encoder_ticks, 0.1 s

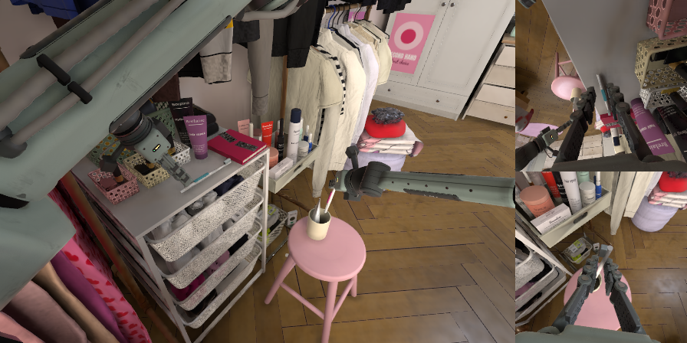R joints 84 4 -124 59 -127 23 -104, 776 72 644, 64 33 -70, 35 -93 -12, 12. L joints 116 -14 121 120 102 68 59, 481 408 776, 39 -10 -91, 25 97 0, 24. Torso joints 279. Head 26 38. Camera 146 38 1152, 71 35 -62, 44 -90 0
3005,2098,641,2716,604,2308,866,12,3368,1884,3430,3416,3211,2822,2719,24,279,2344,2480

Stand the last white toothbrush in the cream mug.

2995,2096,641,2707,595,2305,870,7,3361,1886,3435,3410,3219,2819,2718,24,279,2344,2479
